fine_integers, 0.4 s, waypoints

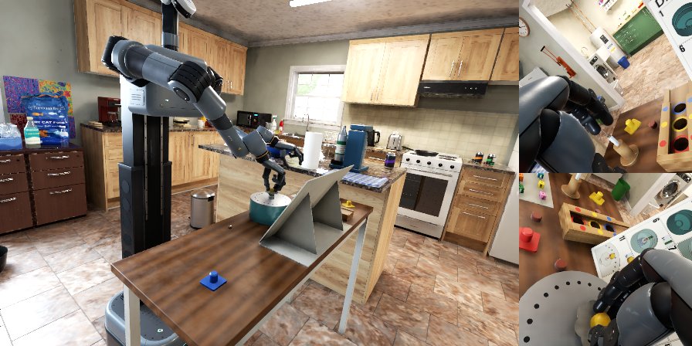R 464 202 135, -2 0 -100, 70 71 -2, 13, tips 17 30 123, 25 59 125, 6 60 124, -13 42 57. L 433 459 201, 36 23 -90, -83 -36 -42, 50, tips 17 -14 124, 27 -80 125, 6 -80 125, -13 -40 66. Camera 955 -721 451, -51 83 -24, 84 54 9
46357,20165,13476,-11810,-28871,161,1303,1671,2956,12349,2454,5865,12481,560,5954,12402,-1350,4223,5684,43289,45852,20084,-22907,14871,-2577,4962,1678,-1389,12353,2656,-8005,12517,560,-7996,12504,-1310,-4015,6645

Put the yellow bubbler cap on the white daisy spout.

46360,20175,13064,-11814,-28873,163,46,1782,3934,12099,2457,5365,12327,560,5505,12209,-1328,4145,5739,43287,45855,20083,-22908,14866,-2575,5016,1687,-1397,12355,2701,-8034,12518,560,-7999,12500,-1325,-4013,6654
